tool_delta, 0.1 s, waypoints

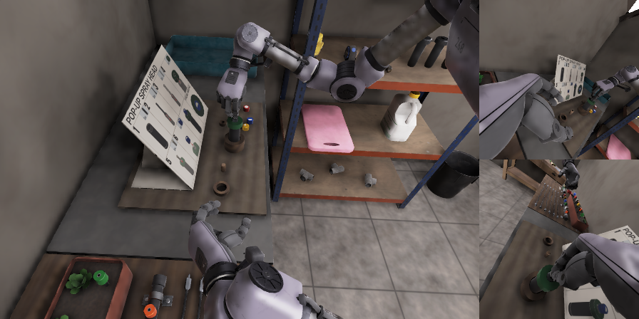R 8 553 723, 0 100 0, -37 0 -93, 0, tips 15 41 123, 21 52 126, 5 50 124, -11 40 62, -27 38 56. L -1 480 295, 41 43 81, 89 0 -45, 53, tips 15 -13 125, 24 -80 126, 5 -81 125, -11 -40 66, -27 -38 59. Base. Camera 1563, 3 73 68, 100 -4 0

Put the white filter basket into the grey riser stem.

R504499510500500501501t502511496i499492497m500496499r500501498l500501498 L500501500t500500500i500499500m500500500r500500500l500500500 B500500500
